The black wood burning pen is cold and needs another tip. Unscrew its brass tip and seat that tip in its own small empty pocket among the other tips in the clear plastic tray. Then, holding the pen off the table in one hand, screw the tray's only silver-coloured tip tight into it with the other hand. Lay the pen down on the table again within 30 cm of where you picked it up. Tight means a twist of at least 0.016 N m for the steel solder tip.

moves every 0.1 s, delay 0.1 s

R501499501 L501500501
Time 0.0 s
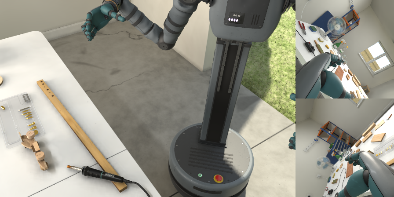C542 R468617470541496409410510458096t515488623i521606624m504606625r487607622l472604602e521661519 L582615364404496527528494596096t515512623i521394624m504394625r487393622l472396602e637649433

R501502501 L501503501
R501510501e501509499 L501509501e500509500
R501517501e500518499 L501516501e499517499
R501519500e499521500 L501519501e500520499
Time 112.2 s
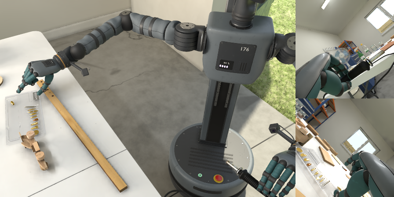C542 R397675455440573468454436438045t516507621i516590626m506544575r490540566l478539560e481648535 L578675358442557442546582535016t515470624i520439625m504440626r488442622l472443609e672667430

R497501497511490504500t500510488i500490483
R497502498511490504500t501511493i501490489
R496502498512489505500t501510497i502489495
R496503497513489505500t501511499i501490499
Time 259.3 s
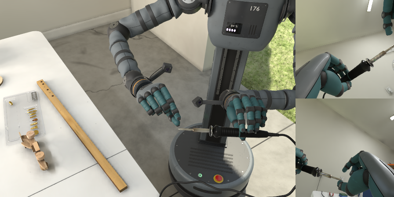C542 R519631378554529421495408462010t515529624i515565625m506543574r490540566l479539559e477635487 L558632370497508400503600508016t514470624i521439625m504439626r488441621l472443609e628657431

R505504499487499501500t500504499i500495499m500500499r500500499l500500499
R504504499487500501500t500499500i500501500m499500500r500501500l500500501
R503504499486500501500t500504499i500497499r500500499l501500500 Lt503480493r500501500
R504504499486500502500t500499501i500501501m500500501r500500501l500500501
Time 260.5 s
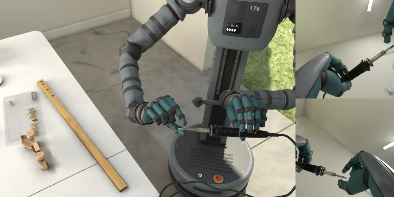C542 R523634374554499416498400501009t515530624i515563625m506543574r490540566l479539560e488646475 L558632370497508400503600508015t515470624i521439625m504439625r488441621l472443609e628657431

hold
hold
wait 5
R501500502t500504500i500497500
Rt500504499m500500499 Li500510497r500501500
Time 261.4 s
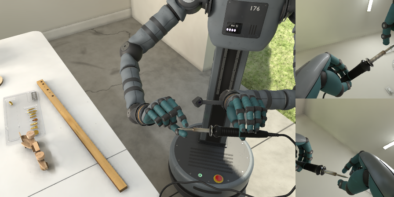C542 R523634373554499416498400500009t515530624i515563625m506543575r490540566l479539560e488646475 L558632370497508400503600508015t515470624i521439625m504439625r488441621l472443609e628657431

Rt501508498i501494498m500500497r500500497l500500497
Rt499500500i500499500m500501500r500501500l501500500
Rt500502500i500498500m499500500r500500499
Rt500504499i500496499m500500497r500501498l500500498
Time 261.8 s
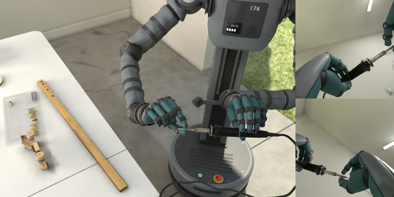C542 R523634373554499416498400500002t515535624i516559625m506544573r490540565l479539558e488646475 L558632370497508400503600508016t515470624i521439626m504439625r488440621l472443609e628657431

Rt500499500i500501500m500500501r500500501l500500501
Rt500502500i500498500m500500501r500500501l500500501
Rt500504499i500497499m500500498r500500498l500501499
Rm500500497r500500497l501500497
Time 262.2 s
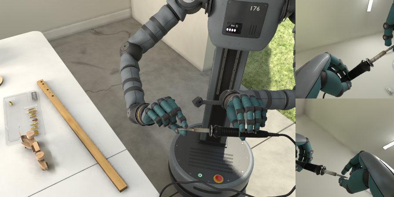C542 R523634373554499416498400500000t515537623i516557624m506544573r490541565l479539559e488646475 L558632370497508400503600508016t515470624i521439626m504439625r488440621l472443609e628657431

Rt500497501i500503501m500500502r500500501l500500501
Rt499495502i499505502m500500502r500500502l500500502
Rt500497501m500500503r500500503l500500502 Lt503480493
Rt500505499i500496499m500500499r500500499l500500499
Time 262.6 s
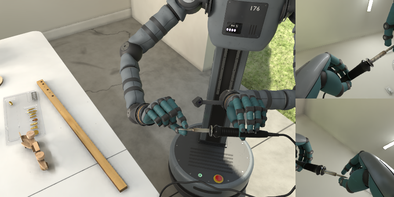C542 R523634373554499416498400500002t515535624i516559625m506544573r490541565l479539559e488646475 L558632370497508400503600508016t515470624i521439626m504439625r488440621l472443609e628657431

Rt501509498i501492498m500500497r500500497l500500497
Rt500505500i501495500m500500501r500500501l500500501
Rt500498501i500502501
Rt500502499i500498499m500500501r500500502l501500501
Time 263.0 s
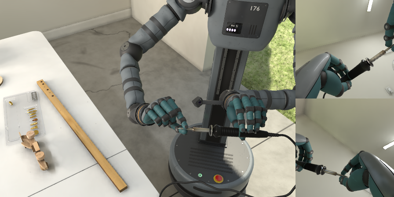C542 R523634373554499416498400500000t515538624i516556626m506543574r490540565l478539559e488646475 L558632370497508400503600508015t515469624i521439626m504439626r488440621l472443609e628657431

Rt501505498i501495498m500500497r500500497l501500497
Rt501508498i501493498r500500497l501500497
Rm500500497r500500497
Rm500500497r500500497l500500498
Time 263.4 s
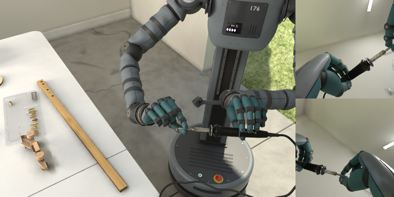C542 R523634373554499416498400500000t515540624i516555625m506544571r490540563l479539557e488646475 L558632370497508400503600508015t515469624i521439626m504439626r488440621l472443609e628657431

Rm500500497l500500498
Ri501493498m500500497r500500497l500500498
Rm500500497r500501497l500501498
Rt500508497i501491497m500500497
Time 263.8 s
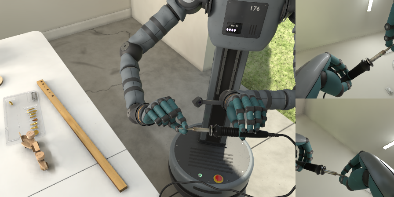C542 R523634373554499416498400500000t515540624i516555625m506544567r490540559l479540554e488646475 L558632370497508400503600508015t515469624i521439626m504439626r488440621l472443609e628657431

Rt501515494i502485494
Rt502520492i504481491m500501498r499501499l500501499 Lt503481494i499511496
Ri504481491m500501498r499501499l500501498
Rt501513495i502487495m500501498r500501498
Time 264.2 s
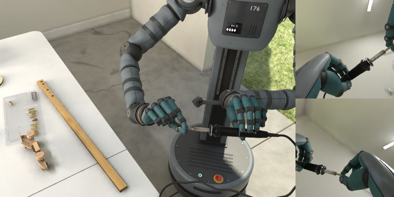C542 R523634373554499416498400500000t515541624i516554625m506545564r490542558l478541552e488646475 L558632370497508400503600508015t515470624i521439626m504439626r488440621l472443609e628657431

Rt501508497i502492497r500501498
Rm500500499
hold
Ri501492497
hold
R502499501503500500500
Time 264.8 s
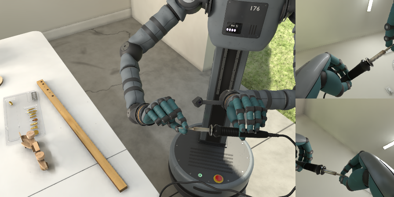C542 R523634373554499416498400500000t515540624i517554625m506545563r490542556l478541551e488646475 L558632370497508400503600508015t515470624i521439625m504439625r488440621l472443609e628657431

R502498501508500499500
R501497501513500499500
R501497501516500499500
R501497501517500499500
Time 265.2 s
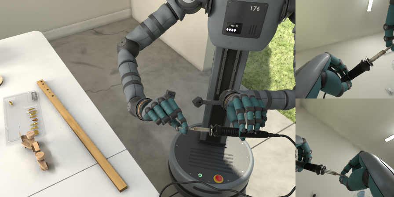C542 R523634373554513417497402482000t515540624i517554625m506545563r490542556l478541551e484643479 L558632370497508400503600508015t515470624i521439625m504439625r488440621l472443609e628657431

R501497501518500498500
R501497500518500498500
R502497500517499499500
R502497500517499499500
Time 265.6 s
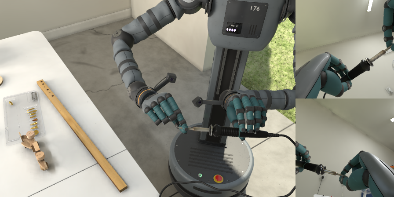C542 R523634373555531422494409459000t515540624i517554625m506545563r490542556l478541551e481639482 L558632370497508400503600508015t515470624i521439625m504439625r488440621l472443609e628657431

R502497500518500498500
R502497500518500498500
R502497500517499499500
R502497500516499499500
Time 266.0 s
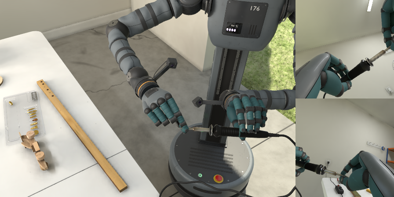C542 R524634373557549434492423436000t515540624i517554625m506545563r490542556l478541551e477630482 L558632370497508400503600508015t515470624i521439625m504439625r488440621l472443609e628657431

R502497500514500499500
R502498500512500499500
R502499500511500499500
R501499500508500500500
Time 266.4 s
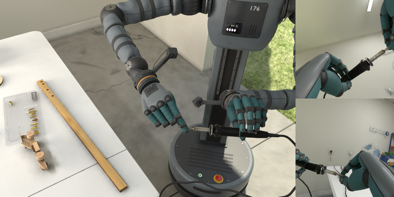C542 R523633373558560446491438422000t515541623i517553625m506545563r490542556l478541551e474615479 L558632370497508400503600508015t515470624i521439626m504439625r488440621l472443609e628657431

R501499501r500501500
hold
Rt500498501i499502501m500499511r500498510l501498508
R501499501t501502499i500498499m500498509r500497508l501498507
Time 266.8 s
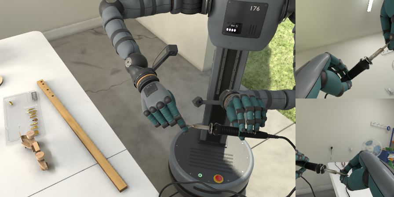C542 R523633373558563449491442419000t515542623i517552624m507544565r490542558l479541553e474608478 L558632370496508400503600508015t516469624i521439626m504439625r488441621l472443609e628657431

Rt501506498i501494498m500499503r500499503l500499502
Rt500499501i500501501m500500504r500500503l500500503
Rt500497501i499503501m500500502r500500502l500500502
Rt500497501m500500504r500500502l500500502
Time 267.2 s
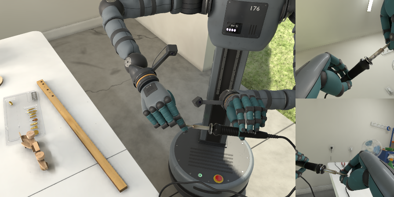C542 R523633373558563449491442419000t515540624i516554625m507543573r490540565l479539559e474608478 L558632370497509400503600508015t516469624i521439626m504439625r488441621l472443609e628657431

Rt501497500i500502500m500500501r500500501
Rt500495500i499504500 Lt501481494i499512496
Rt500493500i499507500
Rt500493500i499507500l501500501
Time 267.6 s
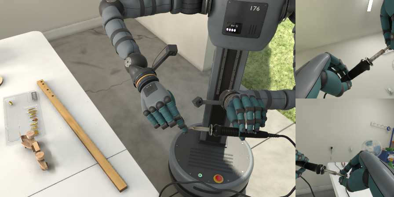C542 R523633373558563449491442419000t515536624i516557625m507543574r490540566l478539559e474608478 L558632370497509400503600508015t515469624i521439625m504439625r488441621l472443609e628657431

Rt500495500
Rt500497500
Ri500502500
R500498503
R498496505
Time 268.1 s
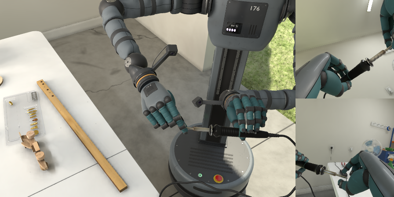C542 R523633373558563449491442419008t515530624i515563625m507543574r490540566l479539560e474607478 L558632370497508400503600508015t515470624i521439625m504439625r488441621l472443609e628657431

R497494506
R497494506
R498495504
hold
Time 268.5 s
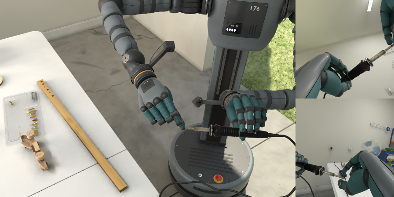C542 R521631375558563449491442419009t515530624i515564625m507543574r490540566l479539560e473604481 L558632370497508400503600508015t515470624i521439625m504439625r488441621l472443609e628657431

hold
hold
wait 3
R503500501
hold
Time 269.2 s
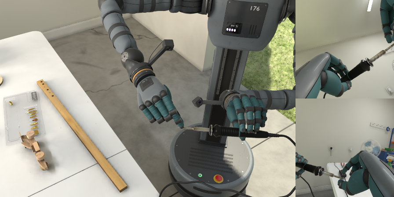C542 R521631375558563449491442419009t515530624i515564625m507543574r490540566l479539560e473604480 L558632370497508400503600508015t515470624i521439625m504439625r488441621l472443609e628657431

hold
R505500501498501501500t500501500
R506500503497503502500t500503500i500498500
R504501504497504502500t501507498i501494498m500500497r500500498l500500498
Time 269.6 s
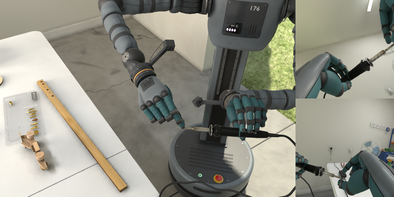C542 R522631375557563447491441420008t515530624i515564625m507543574r490540566l479539560e473610482 L558632370497509400503600508015t515470624i521439625m504439625r488441621l472443609e628657431

R503500503495504503500t500501500i500499500m499500500r500499500l500499500
R503500503492504505500t500498501r500500501
R504501503489504505500m500500502r500500501l500500501
R505501503488504506500
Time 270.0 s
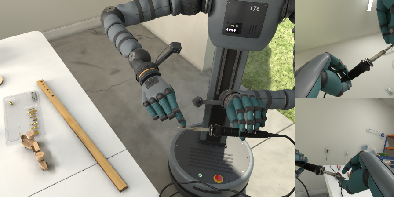C542 R523631376550561438490433426006t515532624i516562625m506543574r490540566l479539559e474625484 L558632370497509400503600508015t515470624i521439625m504439625r488441621l472443609e628657431

R504501503487505506500
R504501503486506506500
R504502504486507506500
R504502504485507506500
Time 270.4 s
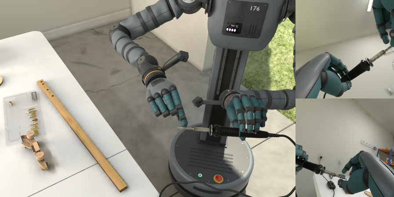C542 R524632376539551423491419442007t515531625i516562625m506543574r490540566l479539560e482643487 L558632370497509400503600508015t515470624i521439625m504439625r488441621l472443609e628657431

R504503503485507506500
R504503502486507506500
R504503502486507505500
R504503502486507504500
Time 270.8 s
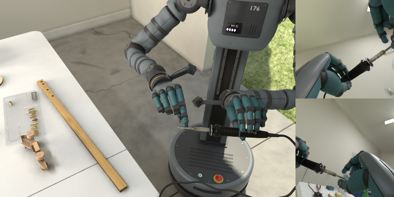C542 R524632377528537412494409459007t515531625i516562625m506543574r490540566l479539560e493657489 L558632370497509400503600508015t515470624i521439625m504439625r488441621l472443609e628657431

R504503502486507504500
R504503502488506503500
R504502502491505502500
R502501500
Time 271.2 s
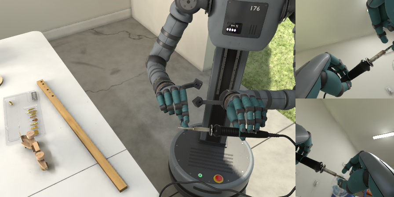C542 R525633377516520403496402479007t515531625i516562625m506543574r490540566l479539560e512670490 L558632370497509400503600508015t515470624i521439625m504439625r488441621l472443609e628657431

R501501497
R500500496
R501499496
R501499497
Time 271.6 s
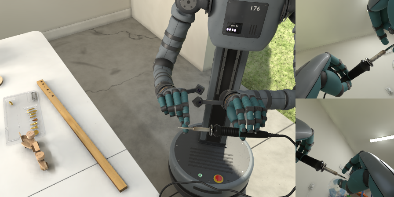C542 R525634375514516402496402483007t515531625i516562625m506543574r490540566l479539560e517671488 L558632370497509400503600508015t515470624i521439625m504439625r488441621l472443609e628657431

R501500498
R501500499 Lt503480493i500511496r500502499
R501500499
hold
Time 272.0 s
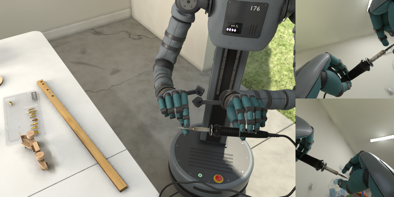C542 R525634374514516402496402483007t515531625i516562625m506543574r490540566l479539560e517671487 L558632370497508400503600508015t515470624i521439625m504439625r488441621l472443609e628657431

hold
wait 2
R500499501
R499499501
hold
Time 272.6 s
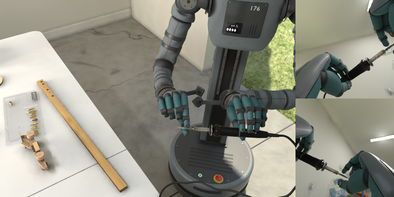C542 R525634374514516402496402483007t515531625i516562625m506543574r490540566l479539560e517671487 L558632370497508400503600508015t515470624i521439625m504439625r488441621l472443609e628657431

hold
R501499501
hold
Rt500502499i500499500
R501499502t500505499i500498500
Rt500502500i500499500
Rt500502500i500498500
Rt500499500i500499500
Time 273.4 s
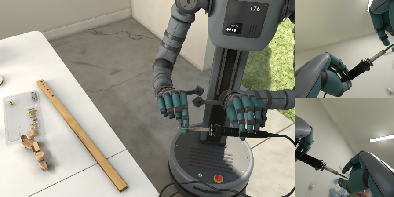C542 R524634374514516402496402483003t515534624i516560625m506543574r490540566l479539560e517671487 L558632370497508400503600508015t515470624i521439625m504439625r488441621l472443609e628657431

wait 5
Rt500501500i500499500
Rt501505499i501495499m500500498r500500498l500500499
Rt500501500i500499500m500501500r499500500l501500500
Rl500500501
Rm500500501r500500501l500500501
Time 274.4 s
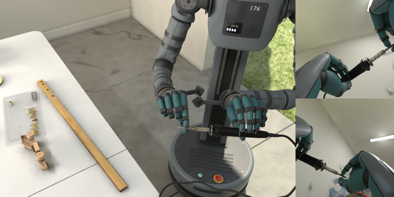C542 R524634374514516402496402483000t515536624i516558625m506544573r490540565l479539559e517671487 L558632370497508400503600508015t515470624i521439625m504439625r488441621l472443609e628657431

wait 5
Rt500504500i500496500
hold
Rt500504500i501495500
Rt500504500i501495500
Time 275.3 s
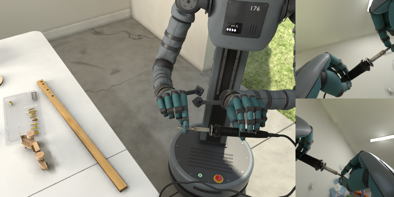C542 R524634374514516402496402483000t515538624i516556626m507543574r490540566l479539560e517671487 L558632370497508400503600508015t515470624i521439625m504439625r488441621l472443609e628657431

Rt500500499i500499500
Rt500504498i500495498m500500499r500500499l500500499
Rt501507498i501493497m500500497r500500497l501500497
Rt501507498
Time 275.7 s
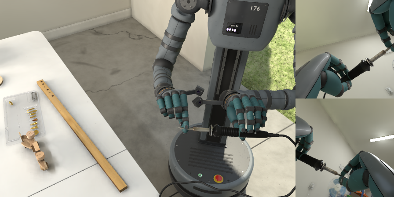C542 R524634374514516402496402483000t515538624i516554626m507543574r490540566l478539559e517671487 L558632370497509400503600508015t515470624i521439625m504439625r488441621l472443609e628657431

Rm500500497r500500497l501500497
Rm500500497r500500497l500500497
Rm500500497
Rm500500497r500500497l500500498
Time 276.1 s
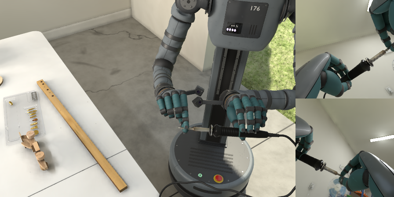C542 R524634374514516402496402483000t515539624i516554625m507544570r490540561l479539555e517671487 L558632370497508400503600508015t515470624i521439625m504439625r488441621l472443609e628657431

hold
Rt501509497i502491496m500500497r500501498l500501498
Rt501510497i502490496m500500497r500501498
R501499501501500500500m500500497l500501498
R501498501504500500500m500501498r500501498
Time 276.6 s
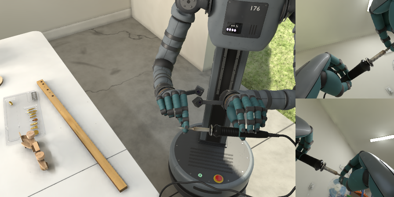C542 R524634374514517402496402483000t515539624i517554625m507544565r490541558l478540553e517671487 L558632370497508400503600508015t515470624i521439625m504439625r488441621l472443609e628657431

R501497501507500500500m500501498l500501499
R501497501509500499500l500501499
R501498501510500499500r499501499
R501498500510500499500
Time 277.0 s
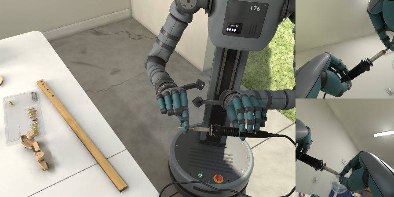C542 R524634374514529406495405470000t515539624i517554625m507545563r490542557l478541551e506667488 L558632370497508400503600508015t515470624i521439625m504439625r488441621l472443609e628657431

R501497500510500499500e470481494
R501497500510500499500
R501498500510499499500
R502498500510499499500
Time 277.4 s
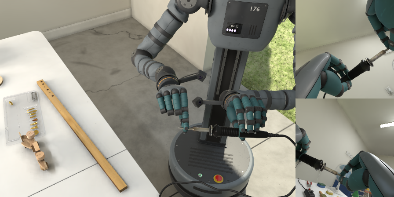C542 R524633374515543411493411455000t515539624i517554625m507545563r490542556l478542551e494658485 L558632370497509400503600508015t515470624i521439625m504439625r488441621l472443609e628658431

R502497500510500499500
R501497500510500499500
R501498500510500499500
R501498500509500499500
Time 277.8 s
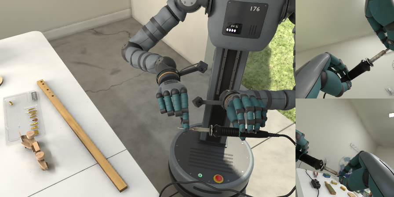C542 R524633374516556419491419442000t515539624i517554625m507545563r490542556l478542551e487649482 L558632370497508400503600508015t515470624i521439625m504439625r488441621l472443609e628658431

R501498500507500499500t502511496r500501499
hold
hold
hold
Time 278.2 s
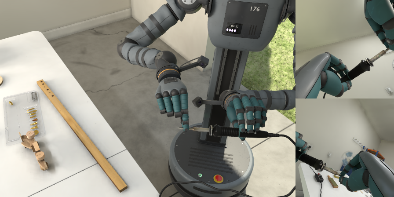C542 R524633374517561423491423437000t516539624i517554625m507545563r490543556l478542551e485646480 L558632370497509400503600508015t515470624i521439625m504439625r488441621l472443609e628658431

hold
R502499501501500500500
R502499501504499500500
R501498500507499499500
R501498500509500499500
R501498500510500499500
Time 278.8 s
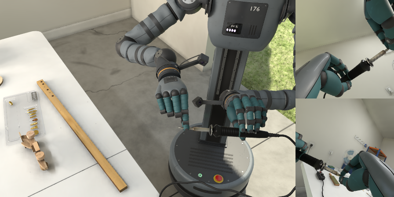C542 R524633374518567428490428431000t516539624i517554625m507545563r490543556l478542551e483641478 L558632370497509400503600508015t515470624i521439625m504439625r488441621l472443609e628658431

R501498500510500499500
R501498499510500499500
R501499499510500499500
R502498500510500499500
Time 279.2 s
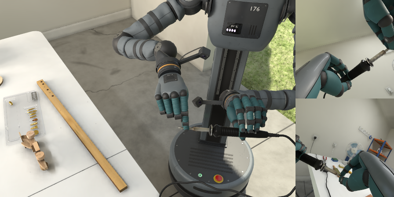C542 R524633373519577439489440421000t516539624i517554625m507545563r490543556l478542551e482636473 L558632370497509400503600508015t515470624i521439625m504439625r488441621l472443609e628658431

R502498500510500499500
R501498499510499499500
R501498499510499499500t502508497i501492497
R501499499510500499500t500505498
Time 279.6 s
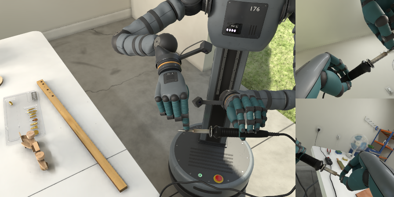C542 R524633373521585452489453412000t516543623i517551624m507545563r490543556l478542551e483631468 L558632370497509400503600508016t514470624i521440625m504439625r487440621l472443609e628658431

R501499499509500499500t499497502i499502502m500499511r500497510l501497509e502489489
R501499499508500499500t499500501i500499501
Rt499498501
Rt500502499i501496498l500501501
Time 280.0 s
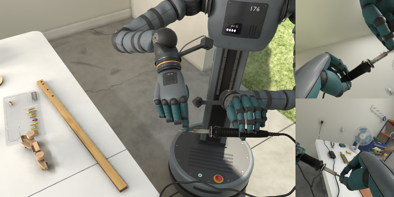C542 R524633373523590463488465407000t515541624i517552626m507543573r490540564l479538559e483628464 L558632370497508400503600508016t514470624i521440625m504439625r487440621l472443609e628657431

Rt501505498i501494497m500500498r500501498l501501498
Rt500505498i500496498m500500497r500500497
Rt500504499i500497499m500500497l501500497
Rm500500497r500500497
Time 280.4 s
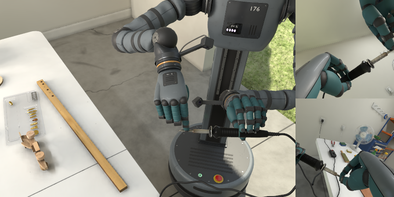C542 R524633373523590463488465407000t515541624i517551625m507544572r490540564l479539558e483628464 L558632370497508400503600508016t514470624i521440625m504439625r487440621l472443609e628657431

Rm500500497 Lt505480494r501503499
Rt500501499i500499499m500500499r500501500
Rt500495500i499506500m500500503r500500502l500500502
Rt501491500i499511500m500500505r500499503l500499502
Rt500490501i498512501m499500505r500499503l500499502
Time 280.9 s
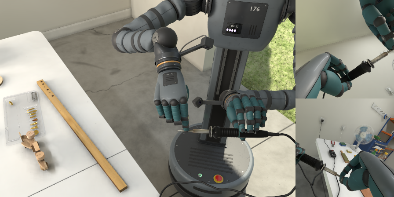C542 R524633373523590463488465407000t515538624i516554625m507544571r490540563l479539557e483628465 L558632370497508400503600508016t515470624i521440625m504439625r488441620l472443609e628657431

Ri499507501m499500502r500500502l500500502
Rm500500501
Rt500499500r500501501
R501499501500500499500
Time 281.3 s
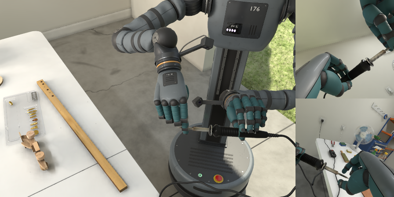C542 R524633373523590463488465407008t515530624i515563626m506544574r490540565l479539559e483628465 L558632370497508400503600508016t516470624i521440625m504440625r488441620l472443609e628657431

R500501502497499495500
R499502502493497491500
R499503503490496489500
R499502503487496490500
